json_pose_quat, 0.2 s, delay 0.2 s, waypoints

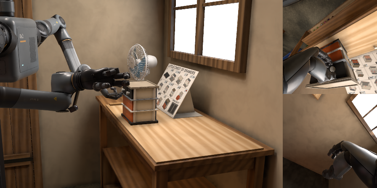R 517 -357 1098, 52 -84 12, 83 53 15, 50, tips 17 14 124, 27 80 125, 6 80 125, -13 40 67. L 477 393 925, 94 33 1, -11 29 95, 25, tips 17 -26 124, 25 -67 125, 6 -67 125, -13 -40 66. Base. Camera 589 -1274 1262, 1 98 -21, 100 0 1
{"right": {"position": [0.517, -0.357, 1.098], "rotation": [0.680, 0.365, 0.553, -0.315], "gripper": 0.050, "thumb": [0.017, 0.014, 0.124], "index": [0.027, 0.080, 0.125], "middle": [0.006, 0.080, 0.125], "ring": [-0.013, 0.040, 0.067]}, "left": {"position": [0.477, 0.393, 0.925], "rotation": [0.496, 0.314, 0.631, 0.507], "gripper": 0.025, "thumb": [0.017, -0.026, 0.124], "index": [0.025, -0.067, 0.125], "middle": [0.006, -0.067, 0.125], "ring": [-0.013, -0.040, 0.066]}, "base": [0.000, 0.000, 0.000]}

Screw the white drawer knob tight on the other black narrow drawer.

{"right": {"position": [0.518, -0.357, 1.098], "gripper": 0.049, "index": [0.027, 0.079, 0.125]}, "left": {"position": [0.477, 0.394, 0.923], "rotation": [0.616, 0.135, 0.695, 0.346], "index": [0.026, -0.067, 0.125], "middle": [0.006, -0.068, 0.125]}}
